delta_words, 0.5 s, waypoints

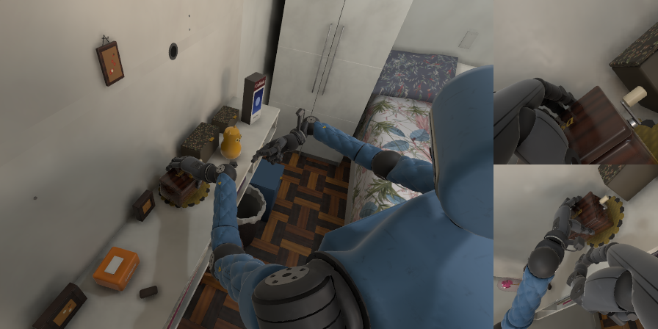R 139 605 679, -30 5 -95, -80 52 28, 0, tips 35 77 95, 30 110 120, 6 40 65, -13 38 59. L -163 740 718, -42 88 23, 75 48 -45, 96, tips 18 15 121, 29 -106 123, 6 -103 126, -18 -106 122. Camera 823, 6 68 73, 100 -9 0

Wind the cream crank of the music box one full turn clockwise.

R right 0 tipleft 1t501500501i500500501m500500501r500500500 L left 10 down 6 away 6 tipnear 5 tipright 8 close 8t497476503i500535503m500520499r496506501
